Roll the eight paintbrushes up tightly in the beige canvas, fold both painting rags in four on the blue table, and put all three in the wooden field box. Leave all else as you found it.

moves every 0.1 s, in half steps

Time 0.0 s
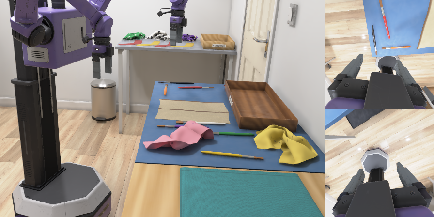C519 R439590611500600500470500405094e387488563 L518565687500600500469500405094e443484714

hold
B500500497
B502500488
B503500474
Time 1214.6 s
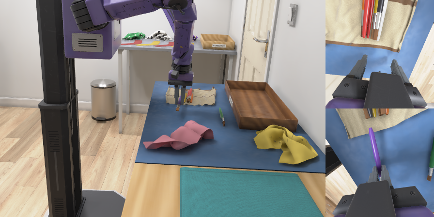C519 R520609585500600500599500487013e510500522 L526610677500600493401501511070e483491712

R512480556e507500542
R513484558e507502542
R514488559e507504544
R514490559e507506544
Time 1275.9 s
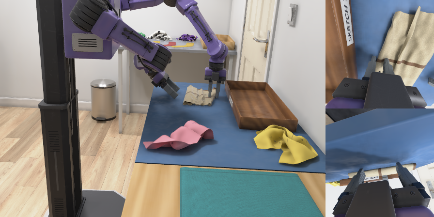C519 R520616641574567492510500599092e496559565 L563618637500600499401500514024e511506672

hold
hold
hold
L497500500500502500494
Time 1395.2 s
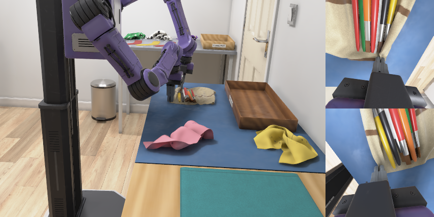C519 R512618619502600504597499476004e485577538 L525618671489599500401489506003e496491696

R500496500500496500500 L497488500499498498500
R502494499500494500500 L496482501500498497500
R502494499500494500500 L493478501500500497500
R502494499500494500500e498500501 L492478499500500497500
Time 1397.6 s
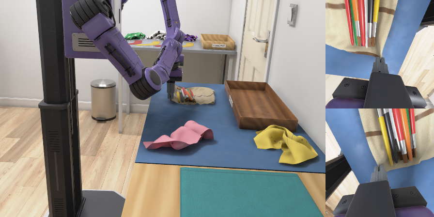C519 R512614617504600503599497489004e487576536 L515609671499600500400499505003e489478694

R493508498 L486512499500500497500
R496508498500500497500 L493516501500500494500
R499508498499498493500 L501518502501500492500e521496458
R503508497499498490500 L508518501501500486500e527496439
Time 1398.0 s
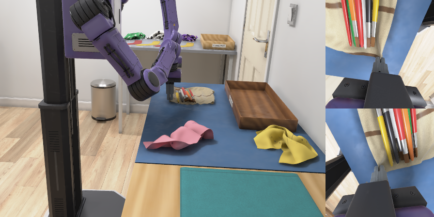C519 R512615617505600503599495489004e486577536 L514612671502600500400502505003e492477689

R506508498499498490500 L507518499499500487500e530498431
R507508496499498490500 L506518498498500489500e521504458
R507506496499496490500 L507516496498500489500e510514499
R509506498499496490500 L513516497498500489500e499522538
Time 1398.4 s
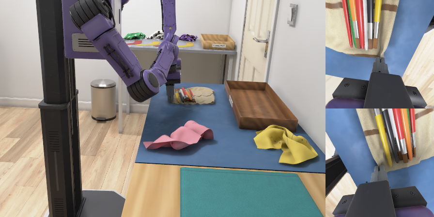C519 R513617616511599503599489491004e485577535 L515615671509600500401509505003e496478681

R513504499498498491500 L517512498498500489500e493526556
R513504499499498493500 L520510499499500490500
R514504498499498493500 L517508498501500492500
R510504496499498493500 L516506497501500492500
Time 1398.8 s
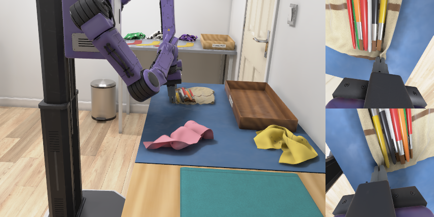C519 R515617617515599503599485492004e485577535 L518617671514599499401514505003e495482689

R510502496500498494510 L511504498500500494510
R507502499500500497504 L510502499500500497506
R507500499 L508500501499500498504
R507500499 L507498499
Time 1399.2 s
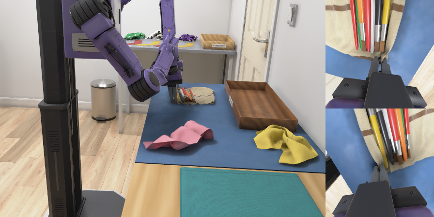C519 R516617616518598503598483493006e486577534 L520617670517599499402517505012e495483692

R507498499500500500507 L507498499500500500500
R506494500 L504494499501500502500
R503490500501500502506e498502501 L502488499501500504500
R499482498e500502503 L496480498501500507500
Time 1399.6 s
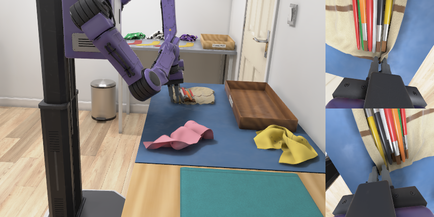C519 R517616616517598503598483493015e486576534 L521616670515599499401515505012e495482689

R496478498501500504500e500500503 L490474498499500508504
R490474498501500504500e503498503 L483472496501500510500
R487474498501500507504e503496503 L480472496499500511500
R483476499501500507500e501498502 L476476497501500513500e503478339
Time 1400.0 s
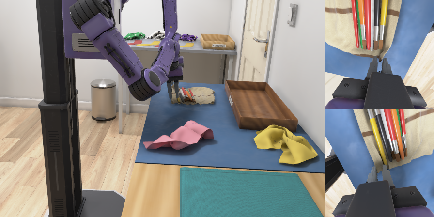C519 R516612616514599503599486493019e486576535 L518612670510600499401510505016e497475671

R480478499501500507500e500498500 L473480497501500513505e497492354
R476482500502500509500 L472486495501500513500e494504383
R476484500502500509504 L476490497502500511500e493508410
R480490501502500509500 L483494499501500510500e496510440
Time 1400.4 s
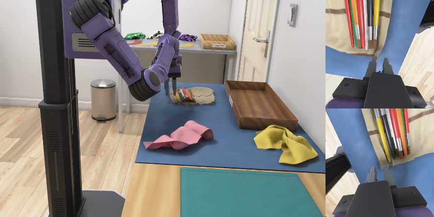C519 R512609616510599504599490492023e486576535 L514609669503600499400503505021e496474650

R489494499 L490498501502500509500e498508464
L496500501
hold
hold
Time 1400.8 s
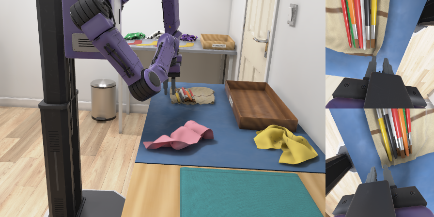C519 R511609616508600505599492492023e486576534 L513609669500600500400500505021e496475645

hold
R500504500500498503500 L500504500
R503510500 L502508499
R506514500 L506514498498502501500
R510518499500500503500 L509518498
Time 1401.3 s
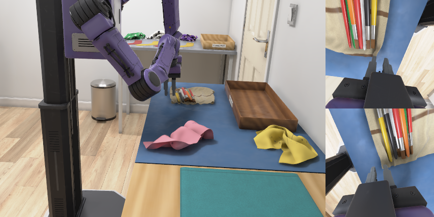C519 R511610616507600505600494493023e486576534 L513610669500600500400500505021e497476646

R511520498498498504500 L510520496
R516522497 L511520498
R514522498498498504500e497504505 L510520496
R514522498e494504505 L510522496502502499497
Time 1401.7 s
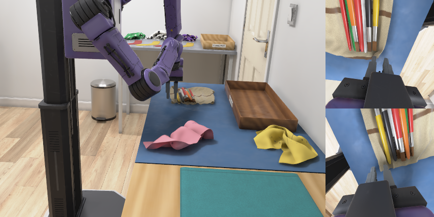C519 R514614615505600504600496494023e486576535 L515614669499600500400499506021e499479646

R510522499500500503500e494506505 L509522498
R510522499500500503500e494504502 L506522498
R507520499 L504518499
R503516500 L502514499
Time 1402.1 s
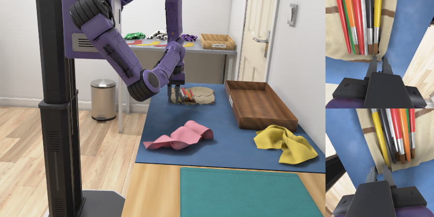C519 R515617615503600504600498494023e485577536 L516617668499600500400499507018e502482647

L502508499
R499510498 L500506500
hold
hold
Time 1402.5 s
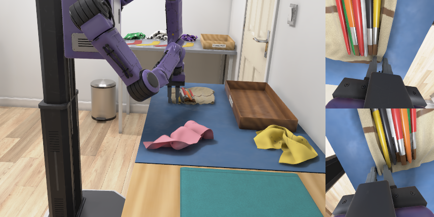C519 R515619615503600504600497494023e485577535 L516618668500600500400500507018e502483648

L500502500
hold
R502500499498500501496 L500502500498500501496
hold
hold
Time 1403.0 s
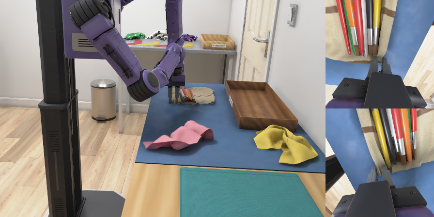C519 R515619615502600503600498494019e485577536 L517618668499600500400500507014e502483648

R501500502500500500497 L500502500500500500500
hold
hold
hold
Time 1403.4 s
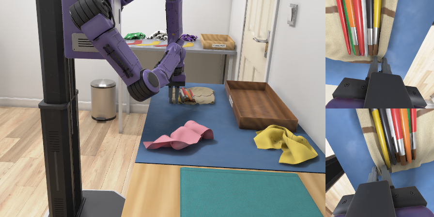C519 R515618615502600503600498494016e485577536 L517618668500600500400500507014e502483649

R500502500500500500496 L500502500500500500496
R502502499
L500502500500500500497
hold
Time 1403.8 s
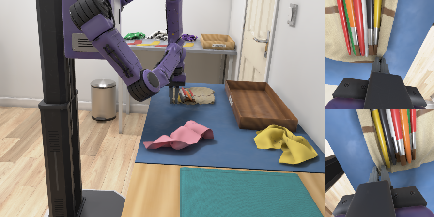C519 R516619615502600503600498494012e485577536 L517618668500600500400500507005e502483649

L500502500500500500504
hold
hold
hold
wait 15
